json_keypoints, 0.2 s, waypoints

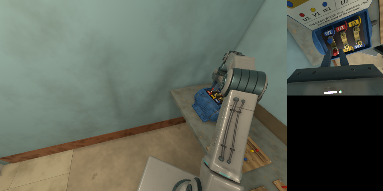R 712 -51 222, 0 -1 -100, -93 -36 0, 23. Base. Camera -3 181 750, 64 26 -73, 38 -92 0
{"arm": {"points": [712.1, -50.2, 342.3, 732.1, -43.1, 222.3, 692.1, -58.8, 222.3]}, "base": [0.0, 0.0, 0.000]}

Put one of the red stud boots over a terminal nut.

{"arm": {"points": [712.3, -50.1, 341.6, 734.7, -42.1, 221.6, 689.9, -59.6, 221.7]}}
